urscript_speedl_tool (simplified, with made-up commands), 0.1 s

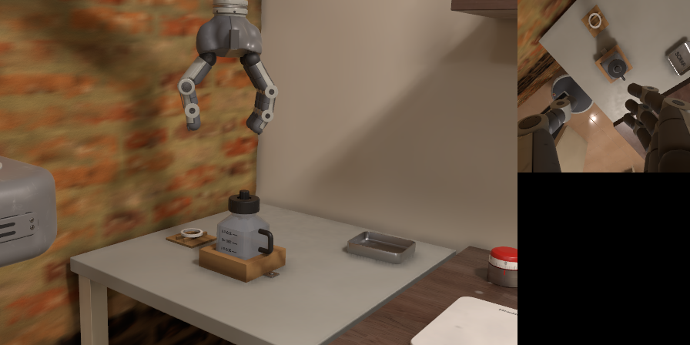R -51 127 1021, 0 100 -1, 98 0 18, 85, tips 0 -60 176, 30 49 178, 0 49 178, -30 49 178. Base. Camera 420, 1 21 98, 100 -3 0

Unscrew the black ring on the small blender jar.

speedl(in_tool([0.055, 0.028, 0.026, 0.04, 0.07, 2.01]), a=5)
rq_move(133)
set_thumb([0.000, 0.030, 0.002])
set_index([0.000, 0.000, 0.000])
set_middle([0.000, 0.000, 0.000])
set_ring([0.000, 0.000, 0.000])
set_base([0.000, 0.000, 0.00])
